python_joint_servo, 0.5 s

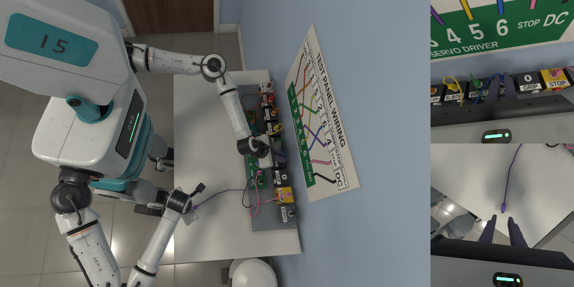R joints 67 54 -83 131 -108 89 34, 325 -196 75, 0 0 -100, 66 -75 0, 33. L joints 87 9 -112 68 -134 62 94, 697 82 99, 69 16 -71, 22 -97 0, 11. Torso joints 334. Base. Camera 446 -267 1069, -5 35 -93, 99 16 1
right.servo_j([1.169, 0.949, -1.457, 2.279, -1.887, 1.560, 0.593])
right.gripper.move(0.033)
left.servo_j([1.516, 0.150, -1.962, 1.188, -2.338, 1.078, 1.646])
left.gripper.move(0.011)
torso.move(0.334)
base.move(0.000, 0.000, 0.000)

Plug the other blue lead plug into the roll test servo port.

right.servo_j([1.168, 0.949, -1.456, 2.276, -1.887, 1.559, 0.594])
left.servo_j([1.486, 0.139, -1.971, 1.161, -2.361, 1.059, 1.659])
left.gripper.move(0.000)
